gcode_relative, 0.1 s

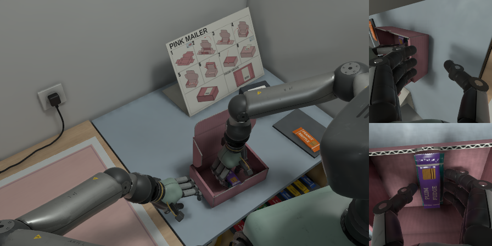R 527 -66 33, 0 1 -100, -19 98 1, 46, tips 0 -33 145, 23 31 146, 0 31 146, -23 31 147. L 456 114 87, 10 -63 -77, -10 76 -64, 47, tips 0 33 145, 23 -32 147, 0 -31 147, -23 -32 147. Base. Camera -78 323 1059, 63 -23 -74, -35 -94 0

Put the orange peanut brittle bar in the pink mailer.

T1 G91 G1 X-0.1 Y0.2 Z3.0 A0.0 B0.0 C0.0 S46.6
T2 G91 G1 X0.0 Y0.0 Z0.0 A0.0 B0.0 C0.0 S47.9
